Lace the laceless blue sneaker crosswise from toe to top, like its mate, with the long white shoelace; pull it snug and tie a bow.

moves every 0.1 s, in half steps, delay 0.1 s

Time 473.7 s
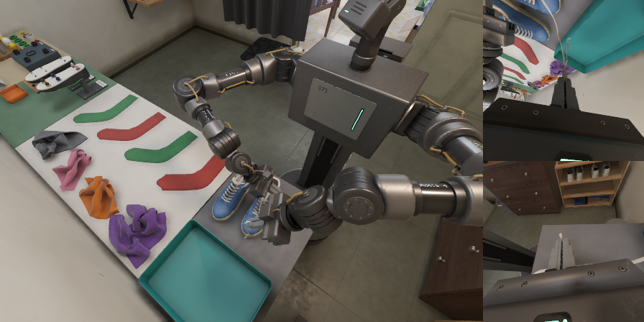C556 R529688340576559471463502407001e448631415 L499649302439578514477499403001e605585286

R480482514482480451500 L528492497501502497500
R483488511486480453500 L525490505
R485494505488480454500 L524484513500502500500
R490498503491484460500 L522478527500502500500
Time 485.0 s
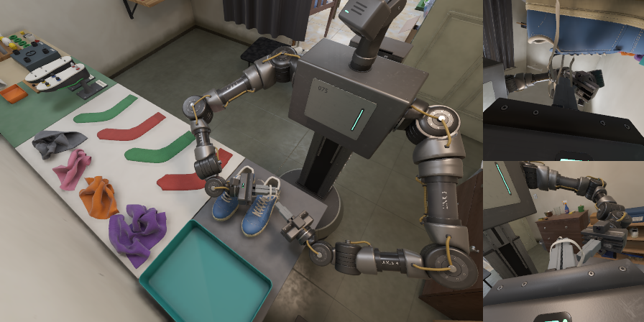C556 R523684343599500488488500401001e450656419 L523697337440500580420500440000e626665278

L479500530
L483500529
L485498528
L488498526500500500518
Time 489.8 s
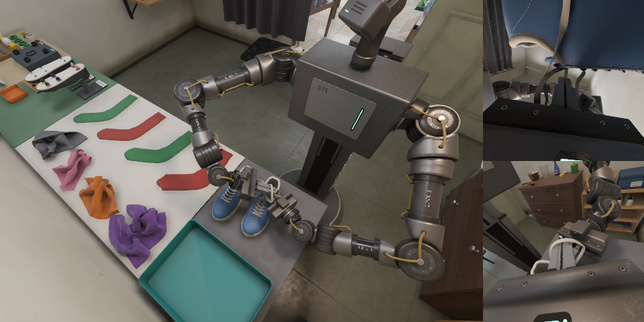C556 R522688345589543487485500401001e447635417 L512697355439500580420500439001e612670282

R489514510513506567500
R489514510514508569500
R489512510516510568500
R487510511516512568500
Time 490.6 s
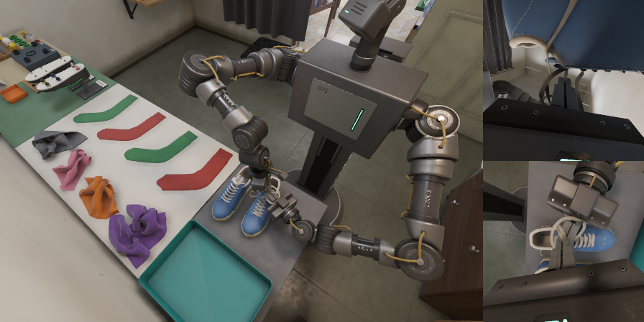C556 R517693349521598495471502404001e463599396 L512697355439500580420500439001e612670282

R492502506510508538500
R494500505506506526500
R496496504
R497490504
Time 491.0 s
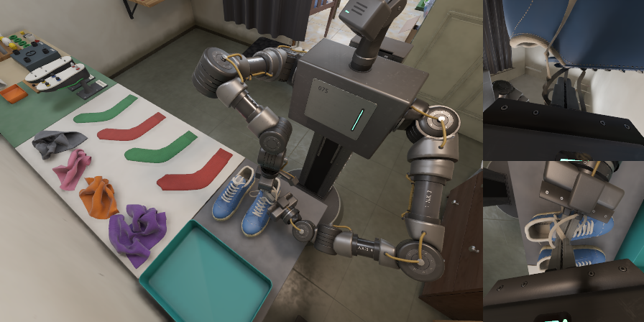C556 R515693350497600500466499406001e478591385 L512697355439500580420500439001e612670282

R496484502
R494476501
R494468501
R494466501
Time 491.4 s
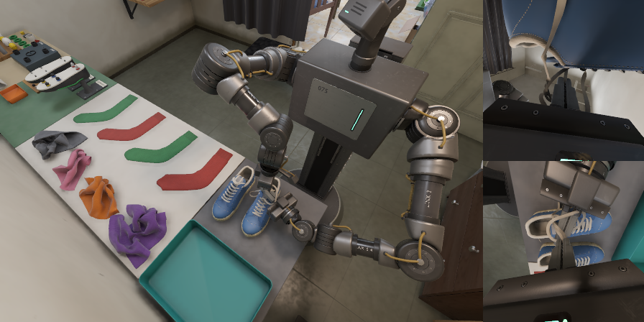C556 R515689350497600500466499406001e478588386 L512697355439500580420500439001e612670282

R496468500
R496476502
R498486501
R500496500503500501500
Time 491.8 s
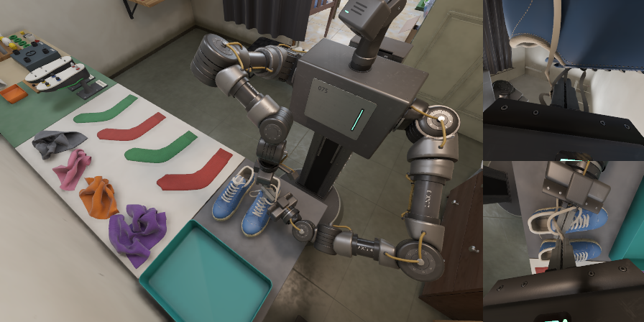C556 R514684350497600500466499406001e478584389 L512697355439500580420500439001e612670282

hold
hold
hold
L503500496
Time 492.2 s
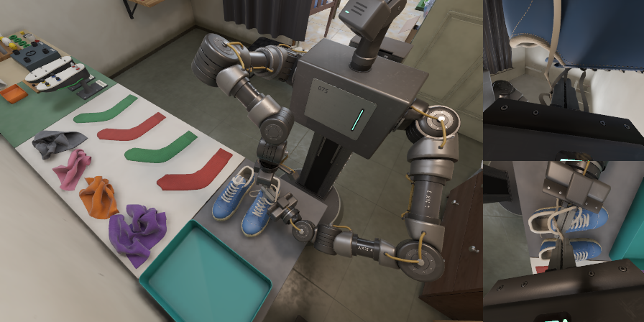C556 R514683350496600502466500406001e479584389 L512697355439500580420500439001e612670282

R499498498 L507502492
R501498497 L511502486
R502498495 L513502482
R504498494 L514502479
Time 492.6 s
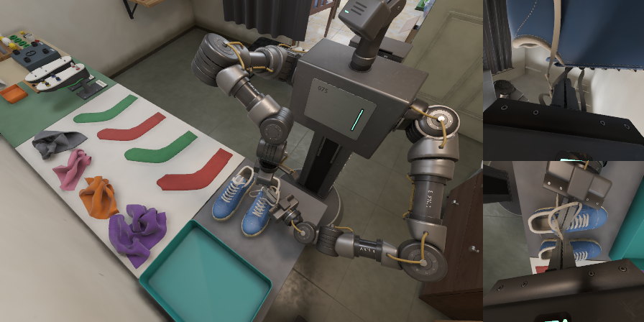C556 R514683350496600502466500406001e479584389 L513697353439500579421500439001e614670282

R502496495 L514502479
L512502483
R501498497 L510500488
L506500495
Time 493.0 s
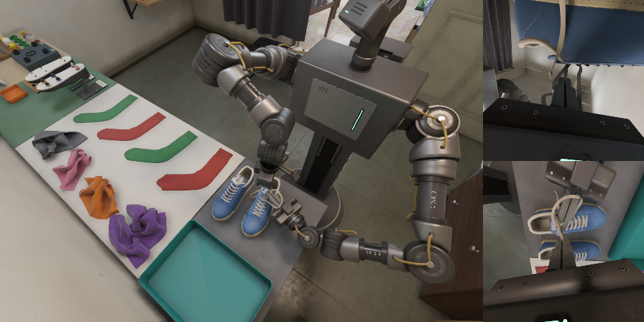C556 R514683349496600502466500406001e480584388 L516698349439500579421500439001e617669281

hold
hold
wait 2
L503500496496500497500
R500498500 L506502490492498493500
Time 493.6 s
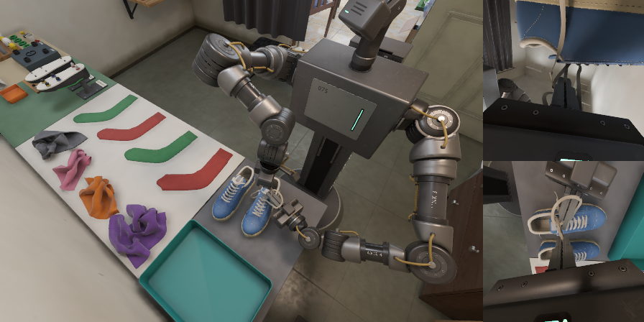C556 R514683348496600502466500406001e480584388 L517698349439500580420500439001e618669280

R497496499 L511504486486496489500
R497494499 L513504482482494487500
R496494500 L516504479481494485500
R496494500 L516504479482494487500
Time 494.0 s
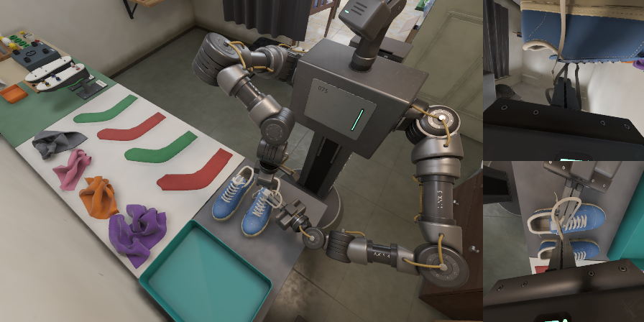C556 R514682348496600502466500406001e480583388 L519698346437512577422500437001e620664278

R495494498 L517504480486494489500
R496494497 L516502479489492492500e519470488
R497496499 L516502479492492493500
L516502479495492494500
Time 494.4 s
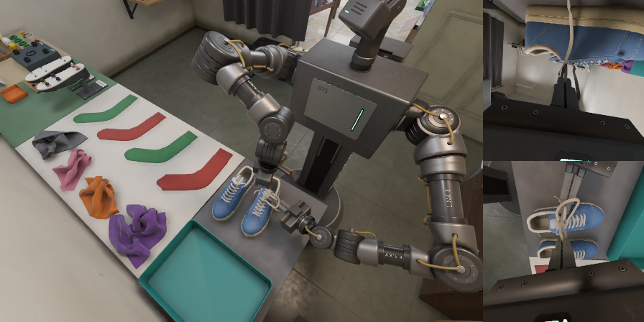C556 R513681348497600502466500406001e479583389 L522699342435523572425499433001e624657275

R498498501 L512502483496494496500
L509500487496496497500
hold
hold
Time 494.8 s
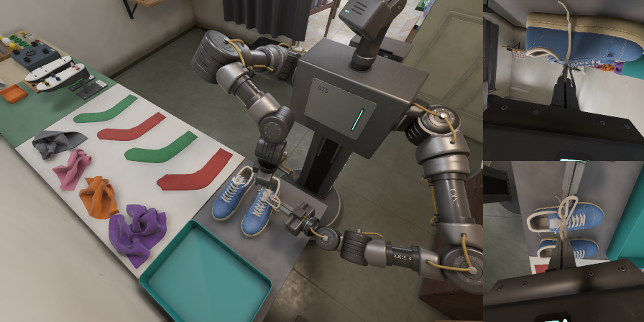C556 R513681348496600502466500406001e479582389 L524699338433527569428499431001e627654274

L501500502
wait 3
L502500499500498500500
L504500496
R500500500499500498500 L510500493
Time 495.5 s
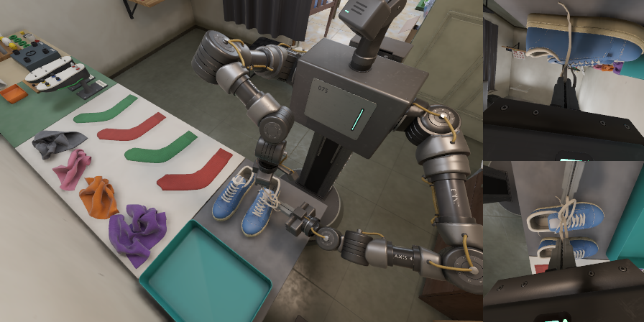C556 R513681348496600502466500406001e479582389 L525700338433528569428499430001e628654274

R496502502498502496500 L514500488503498501500
R487506504495504489500 L520502486503496501500
R477510507491508482500 L521502483504494503500
R467512510489512474500 L521502483502494504500
